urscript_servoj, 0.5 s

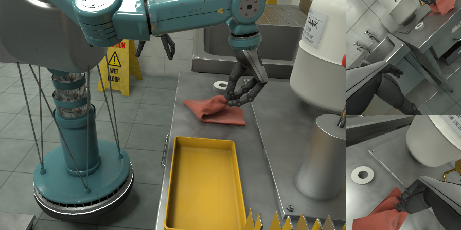R joints 75 45 -52 64 63 -88 10, 581 -394 906, -42 0 -91, 91 1 -42, 0, tips 15 39 125, 22 52 126, 4 48 126. L joints 68 5 -92 123 24 -115 103, 345 -35 864, 0 0 -100, -100 0 0, 96, tips 15 12 123, 21 -106 124, 4 -106 125. Torso joints 272. Camera 474 -1013 1241, -5 84 -54, 100 8 4
servoj([1.3032, 0.7805, -0.9056, 1.1106, 1.1052, -1.5366, 0.1774]) # right
rq_move(255) # right
set_thumb([0.015, 0.039, 0.125]) # right
set_index([0.022, 0.052, 0.126]) # right
set_middle([0.004, 0.048, 0.126]) # right
servoj([1.1791, 0.0921, -1.6044, 2.1480, 0.4147, -2.0083, 1.7918]) # left
rq_move(0) # left
set_thumb([0.015, 0.012, 0.123]) # left
set_index([0.021, -0.106, 0.124]) # left
set_middle([0.004, -0.106, 0.125]) # left
set_torso([0.272])

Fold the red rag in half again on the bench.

servoj([1.2110, 0.9371, -0.8501, 1.4089, 1.1296, -1.5165, 0.3071]) # right
set_thumb([0.016, 0.054, 0.121]) # right
set_index([0.020, 0.043, 0.123]) # right
set_middle([0.004, 0.043, 0.124]) # right
servoj([1.1789, 0.0929, -1.6040, 2.1478, 0.4149, -2.0075, 1.7915]) # left
